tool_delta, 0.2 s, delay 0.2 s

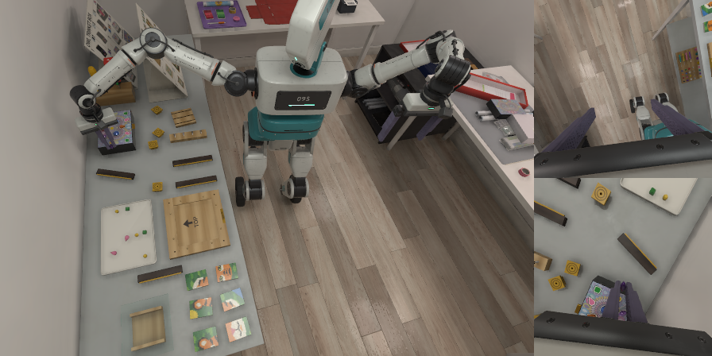R -543 1017 736, 0 100 -1, -85 0 -53, 12. L 513 696 609, 0 100 0, -99 0 -11, 128. Base. Camera 1121, 9 85 52, 99 -10 0

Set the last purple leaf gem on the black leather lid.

R385492507500500464498 L500500500500500500500 B500500500
